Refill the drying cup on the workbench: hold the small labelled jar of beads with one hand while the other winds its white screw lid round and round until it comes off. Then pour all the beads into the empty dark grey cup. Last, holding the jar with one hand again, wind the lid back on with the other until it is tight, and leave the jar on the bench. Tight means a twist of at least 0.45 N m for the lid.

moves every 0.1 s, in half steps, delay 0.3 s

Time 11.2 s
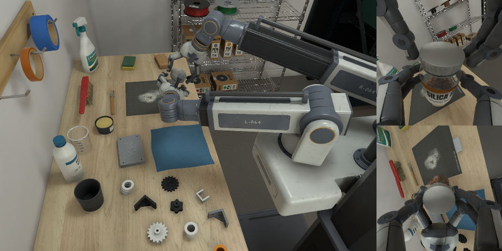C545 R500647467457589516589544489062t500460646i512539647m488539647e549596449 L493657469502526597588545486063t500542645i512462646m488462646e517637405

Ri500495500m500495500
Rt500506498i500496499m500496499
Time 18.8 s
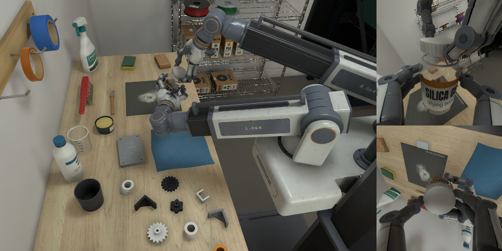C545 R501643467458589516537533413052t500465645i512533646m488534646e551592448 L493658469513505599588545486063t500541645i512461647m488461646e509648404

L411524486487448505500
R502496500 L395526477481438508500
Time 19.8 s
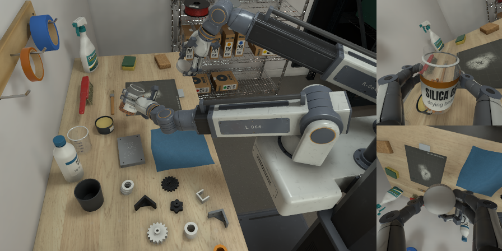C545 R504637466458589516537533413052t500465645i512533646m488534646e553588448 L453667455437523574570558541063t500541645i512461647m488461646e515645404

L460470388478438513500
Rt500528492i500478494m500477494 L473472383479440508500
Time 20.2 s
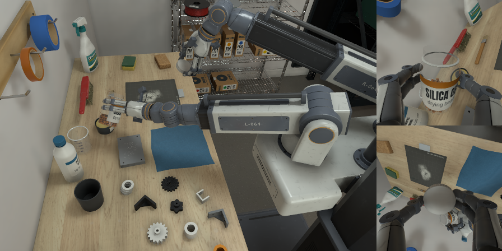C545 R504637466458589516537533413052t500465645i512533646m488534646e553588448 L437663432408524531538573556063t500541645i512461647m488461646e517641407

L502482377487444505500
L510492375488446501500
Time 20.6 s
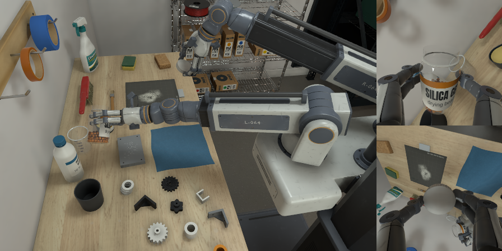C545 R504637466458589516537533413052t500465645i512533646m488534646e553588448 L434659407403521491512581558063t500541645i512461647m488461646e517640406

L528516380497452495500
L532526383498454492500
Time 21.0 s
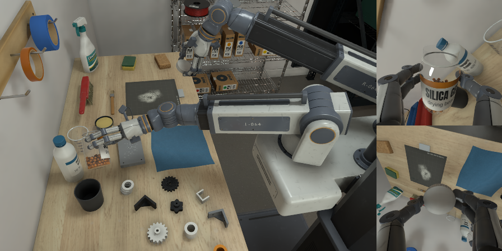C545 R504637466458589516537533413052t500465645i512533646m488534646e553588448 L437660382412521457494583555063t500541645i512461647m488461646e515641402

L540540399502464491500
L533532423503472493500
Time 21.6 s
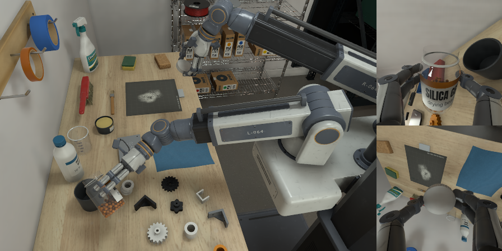C545 R504637466458589516537533413052t500465645i512533646m488534646e553588448 L447671352435528429480584551063t500541645i512461647m488461646e511646392

hold
hold
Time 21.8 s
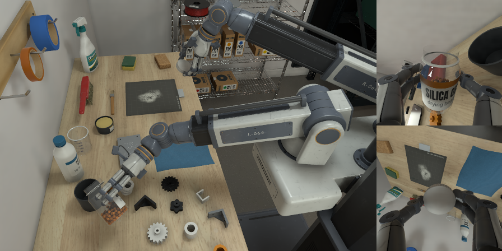C545 R504637466458589516537533413052t500465645i512533646m488534646e553588448 L448672350437529428480583551063t500541645i512461647m488461646e511647392

hold
L495496505486500483500
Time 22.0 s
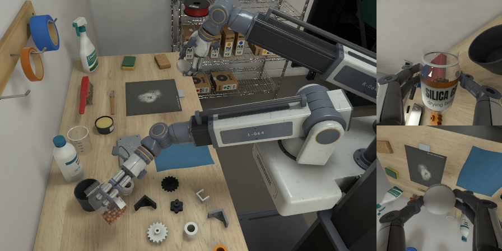C545 R504637466458589516537533413052t500465645i512533646m488534646e553588448 L449672350438529427480584551063t500541645i512461647m488461646e511647392

L488496511470500465500
L483498516464500457500
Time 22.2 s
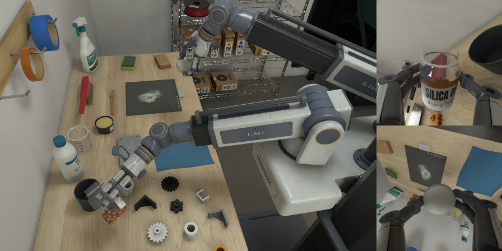C545 R504637466458589516537533413052t500465645i512533646m488534646e553588448 L449672350438529427480584551063t500541645i512461647m488461646e511647392

L485498515464500457500
L485496515465500458500
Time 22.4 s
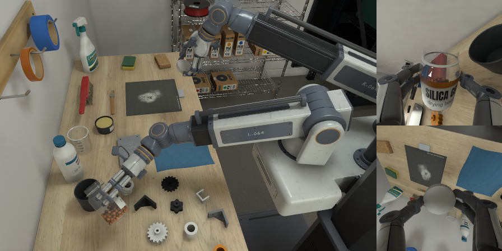C545 R504637466458589516537533413052t500465645i512533646m488534646e553588448 L448672350440529426486588546063t500541645i512461647m488461646e508647394

L484494514467500462500
L486492513470500463500
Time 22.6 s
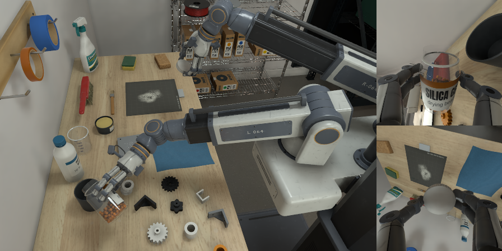C545 R504637466458589516537533413052t500465645i512533646m488534646e553588448 L446672352444528422500594534063t500541645i512461647m488461646e503648397

L488490513470500465500
L488490511473500467500
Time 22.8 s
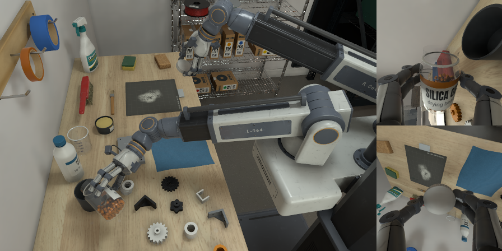C545 R504637466458589516537533413052t500465645i512533646m488534646e553588448 L445672353447527419511596525063t500541645i512461647m488461646e501648398

L488492511473500469500
L490490510473500471500
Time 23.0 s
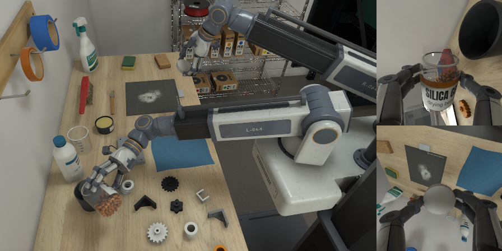C545 R504637466458589516537533413052t500465645i512533646m488534646e554588448 L443671354452524416526596512063t500541645i512461647m488461646e496650402

L490490510475500470500
L490488510475500470500
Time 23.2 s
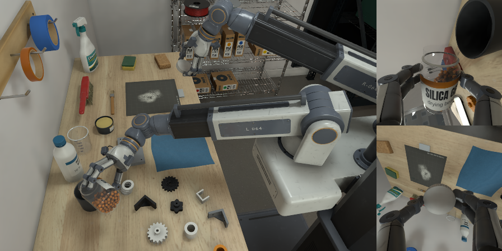C545 R504637466458589516537533413052t500465645i512533646m488534646e554588448 L442670355454522414534594505063t500541645i512461647m488461646e495650403

L490490510475500470500
L490492510475500470500
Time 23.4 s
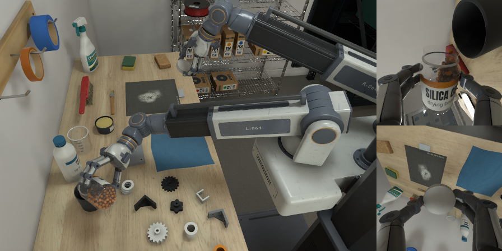C545 R504637466458589516537533413052t500465645i512533646m488534646e554588448 L441670356456518412544590497063t500541645i512461647m488461646e492652405

L490492508476500472500
L491492508479500476500
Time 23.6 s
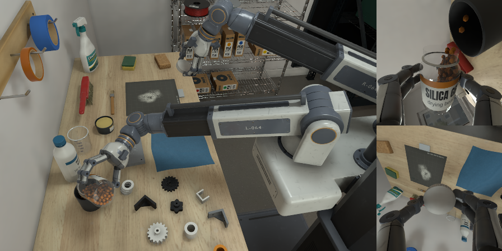C545 R504637466458589516537533413052t500465645i512533646m488534646e554588448 L439669358458515410556582487063t500541645i512461647m488461646e489653407

L493492508481500477500
L493494508483500479500
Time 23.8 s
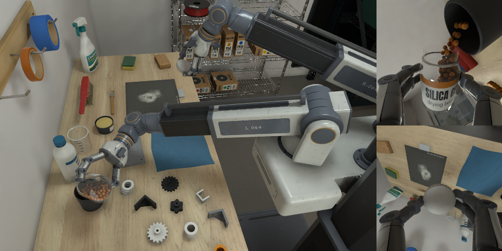C545 R504637466458589516537533413052t500465645i512533646m488534646e554588448 L438668359459511409564574481063t500541645i512461647m488461646e486655409

L493494506484500481500
L495496505484500483500
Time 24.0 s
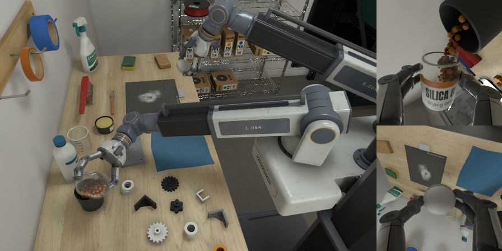C545 R504637466458589516537533413052t500465645i512533646m488534646e554588448 L437668359460509409569569476063t500541645i512461647m488461646e486655409

L497496505486500484500
L497498505489500486500
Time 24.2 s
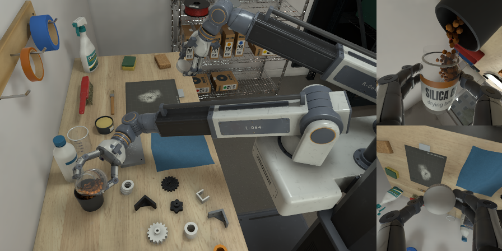C545 R504637466458589516537533413052t500465645i512533646m488534646e554588448 L436667360461505408575560472063t500541645i512461647m488461646e484657411

L497498503492500490500
L498498502494502493500
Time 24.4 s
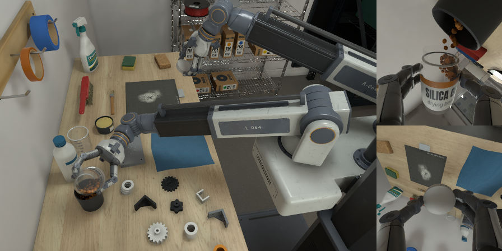C545 R504637466458589516537533413052t500465645i512533646m488534646e554588448 L435667360461503408577555469063t500541645i512461647m488461646e483657411

hold
hold
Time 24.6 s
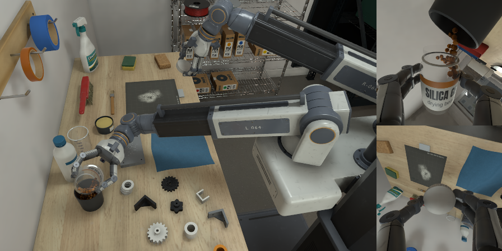C545 R504637466458589516537533413052t500465645i512533646m488534646e554588448 L435667361461501408581549467063t500541645i512461647m488461646e482659412

hold
hold
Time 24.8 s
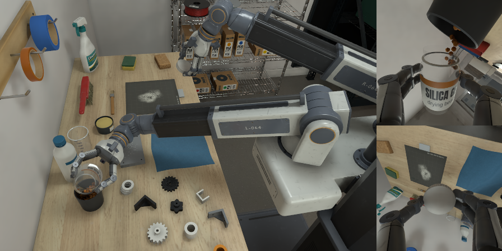C545 R504637466458589516537533413052t500465645i512533646m488534646e554588448 L434667361461501408581547466063t500541645i512461647m488461646e482659412

hold
hold
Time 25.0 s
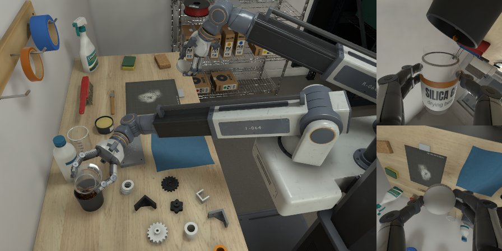C545 R504637466458589516537533413052t500465645i512533646m488534646e554588448 L435667361460501408581546465063t500541645i512461647m488461646e483659412

hold
L507498494509498512500
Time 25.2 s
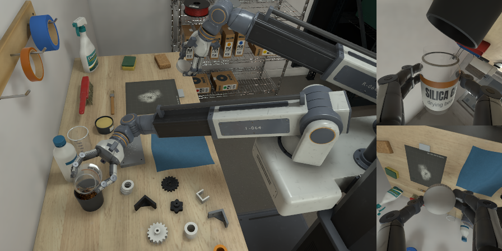C545 R504637466458589516537533413052t500465645i512533646m488534646e554588448 L435667361460501408581547465063t500541645i512461647m488461646e483659412

L512498491520498524500
L519500484535500542500
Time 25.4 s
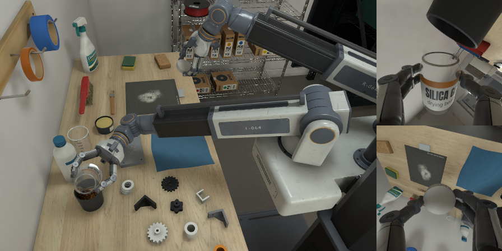C545 R504637466458589516537533413052t500465645i512533646m488534646e554588448 L435667361460501408581547465063t500541645i512461647m488461646e483659412

L526502480547500557500
L532504477555500566500
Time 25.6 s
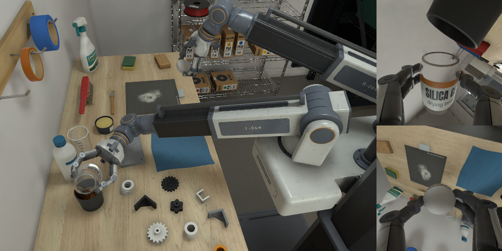C545 R504637466458589516537533413052t500465645i512533646m488534646e554588448 L435667361461501408580549466063t500541645i512461647m488461646e483659411

L532508477560500569500
L531510475560500571500
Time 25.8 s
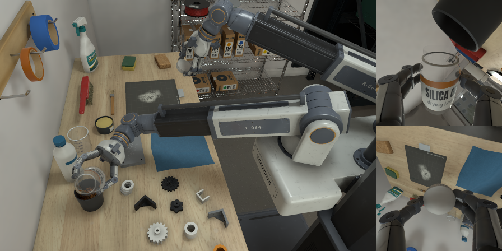C545 R504637466458589516537533413052t500465645i512533646m488534646e554588448 L436668360460506408573563473063t500541645i512461647m488461646e484657410

L531508473560500571500
L531504475560500569500
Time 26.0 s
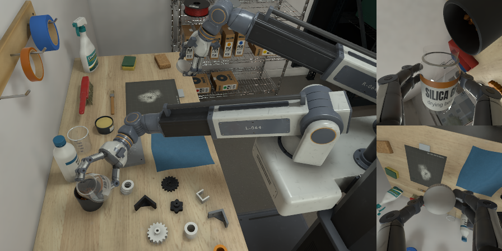C545 R504637466458589516537533413052t500465645i512533646m488534646e554588448 L440669357457516411551585491063t500541645i512461647m488461646e492651405

L530498479557502568500
L517486504550508561500
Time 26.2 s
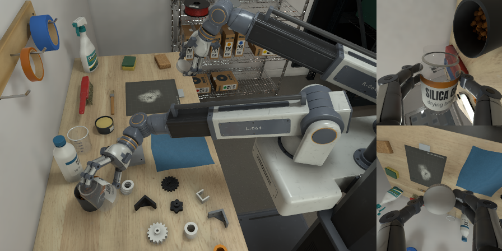C545 R504637466458589516537533413052t500465645i512533646m488534646e554588448 L443671354452523415528595510063t500541645i512461647m488461646e498649401

L499472535539518551500
L479460572521530532500
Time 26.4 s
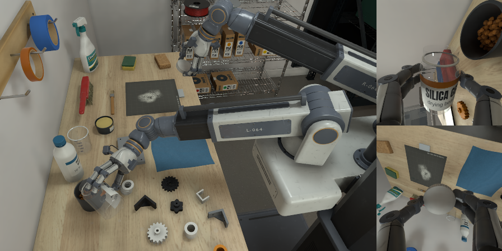C545 R504637466458589516537533413052t500465645i512533646m488534646e553588448 L445671352447527419511596525063t500541645i512461647m488461646e501648398

L466452599506538517500
L463454616498544511500
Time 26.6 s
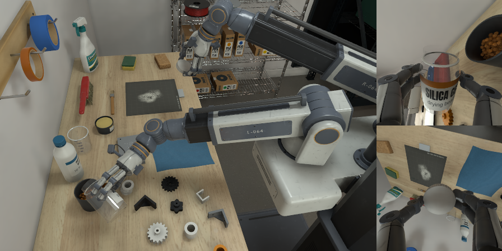C545 R504637466458589516537533413052t500465645i512533646m488534646e553588448 L446670353437528427487588545063t500541645i512461647m488461646e510645395

L467458622498546509500
L471468625500548508500
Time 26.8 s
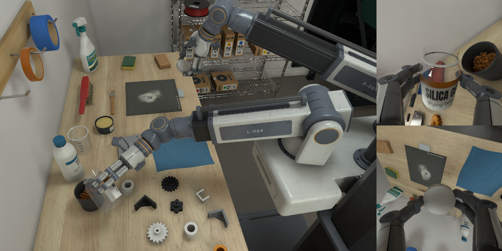C545 R504637466458589516537533413052t500465645i512533646m488534646e553588448 L443666362427525437484584552063t500541645i512461647m488461646e513643398

L476478628503550505500
L484488628505552503500
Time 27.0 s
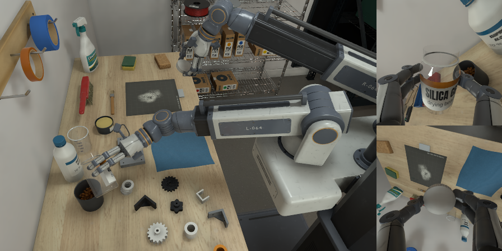C545 R504637466458589516537533413052t500465645i512533646m488534646e553588447 L440662371420523445488584553063t500541645i512461647m488461646e514642400

L491496629506554501500
L499504629510556498500
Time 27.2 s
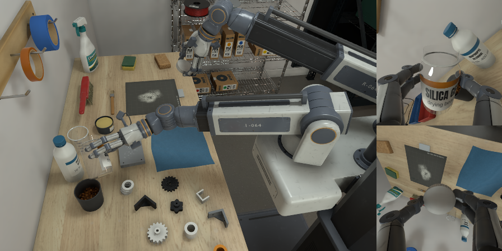C545 R504637466458589516537533413052t500465645i512533646m488534646e553588447 L437659384411521459494584554063t500541645i512461647m488461646e515641403

L507510629513558495500
L519514627515558495500
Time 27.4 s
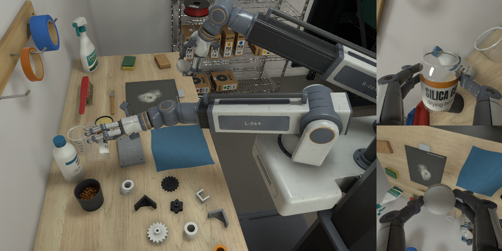C545 R504637466458589516537533413052t500465645i512533646m488534646e553588447 L434658397405520475503583556063t500541645i512461647m488461646e516640406

L529518625517560492500
L542522620518562490500
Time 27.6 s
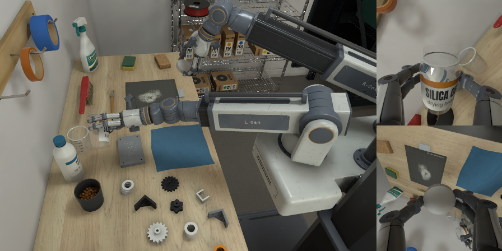C545 R504637466458589516537533413052t500465645i512533646m488534646e553588448 L434659411402521494514581557063t500541645i512461647m488461646e517640407

L553524613520564488500
L568522606523566485500
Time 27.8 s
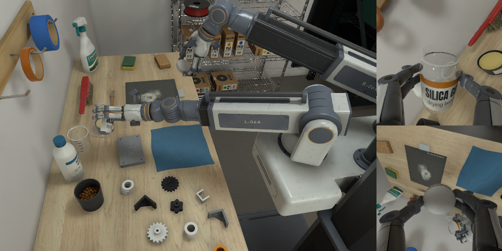C545 R504637466458589516537533413052t500465645i512533646m488534646e553588448 L435660424404523515527578557063t500541645i512461647m488461646e518640408

L580516597525568484500
L594508586525570484500
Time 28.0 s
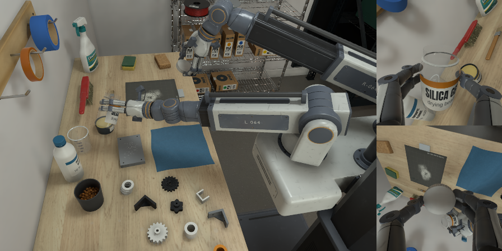C545 R504637466458589516537533413052t500465645i512533646m488534646e553588448 L439663437410524536541573554063t500541645i512461647m488461646e518642408

Rt500527493i500477494 L604498576525572484500
L613486558525574484500
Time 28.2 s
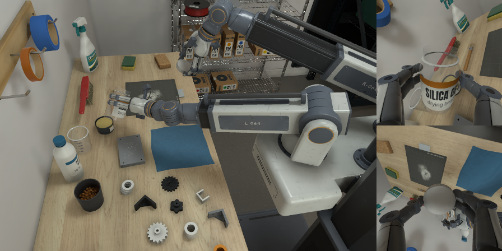C545 R504637466458589516537533413052t500465645i512533646m488534646e553588448 L448666451425525561560565547063t500541645i512461647m488461646e517644407

R502498502498498500500 L617476542526574486500
R501502506492496502500 L620468526524572489500
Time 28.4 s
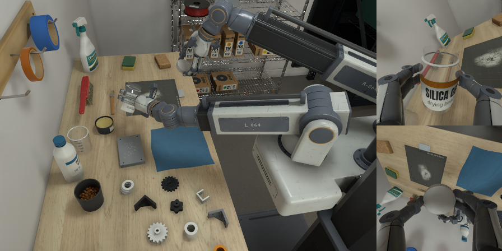C545 R504637466458589516537533413052t500465645i512533646m488534646e553588448 L458667461443522579573557536063t500541645i512461647m488461646e516646406

R499508513482492504500 L613466513521568492500
R497512517475488505500 L590470501515554495500
